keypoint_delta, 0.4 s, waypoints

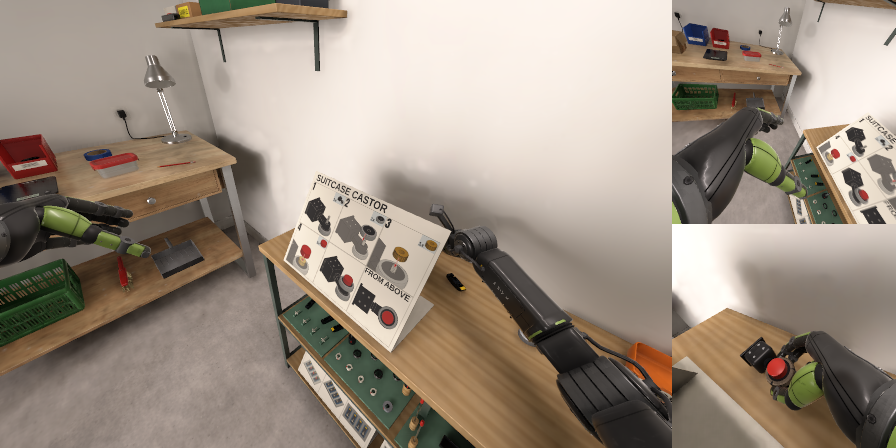R 230 490 596, -56 77 32, 50 1 87, 38, tips 14 21 124, 25 77 125, 6 70 124, -10 42 56, -22 41 51. L -299 225 309, 55 66 52, 69 0 -72, 96, tips 15 12 123, 21 -106 124, 4 -106 125, -13 -107 122, -28 -104 102. Base. Camera 574, 0 56 83, 100 0 0

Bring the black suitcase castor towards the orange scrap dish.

R515507492486477520472480494t506534488i496476495m500489496r500502499l500500500 L500500500500500500500500500 B500500500
